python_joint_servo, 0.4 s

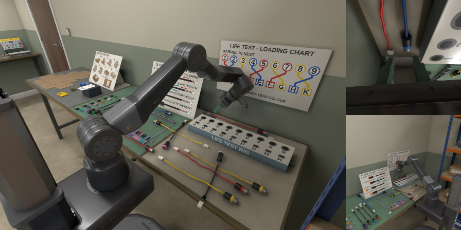R joints 13 69 36 35 84 65, 746 -79 82, 2 58 -82, -99 -7 -7, 35. Torso joints 466. Base. Camera -141 -498 605, 65 57 -51, 65 -76 -2
arm.servo_j([0.220, 1.208, 0.631, 0.607, 1.458, 1.137])
arm.gripper.move(0.035)
torso.move(0.466)
base.move(0.000, 0.000, 0.000)

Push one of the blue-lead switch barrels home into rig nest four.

arm.servo_j([0.226, 1.202, 0.697, 0.623, 1.384, 1.084])
